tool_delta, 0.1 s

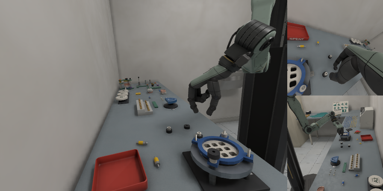R 200 193 465, 0 100 0, -77 -1 64, 14, tips 19 33 149, 20 79 150, 8 53 90, -13 48 79. Camera 317, -2 25 97, 100 8 0

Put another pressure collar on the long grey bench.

R530456501501500500493t500503499i501495499m500500498r500500499
